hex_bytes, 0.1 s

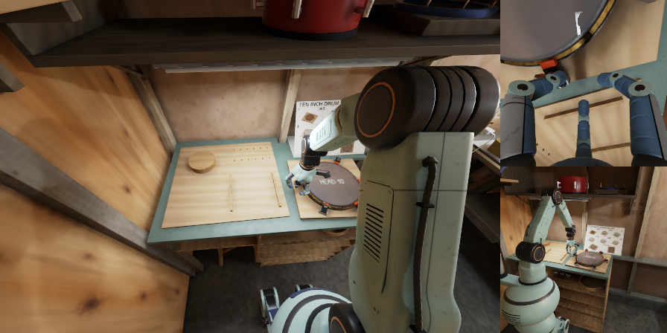R 219 639 416, 0 100 -1, -69 -1 -72, 48, tips 0 -35 148, 26 15 147, -27 16 147. Base. Head -5 50. Camera 708, 0 77 64, 100 0 0

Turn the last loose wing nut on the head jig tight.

7AD7EB7FE800800800AEA800800800800800800800800800800800800800800
